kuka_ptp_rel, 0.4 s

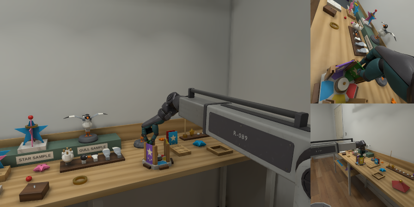R joints 15 93 165 35 -70 -61, 757 -74 895, 5 5 -100, 76 64 8, 2, tips 15 39 122, 23 59 122, 4 53 123, -8 29 64, -17 31 55. Torso joints 555. Base. Camera -6 426 1216, 81 -57 -15, -58 -81 -2

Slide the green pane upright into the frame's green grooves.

GRIP(16.2)
SET_thumb({thumb_x 0.3, thumb_y -8.1, thumb_z 0.4})
SET_index({index_x 0.0, index_y 5.5, index_z 1.5})
SET_middle({middle_x 1.3, middle_y 9.5, middle_z 0.3})
SET_ring({ring_x 0.4, ring_y 0.1, ring_z 3.4})
SET_little({little_x -0.5, little_y 0.0, little_z 8.0})
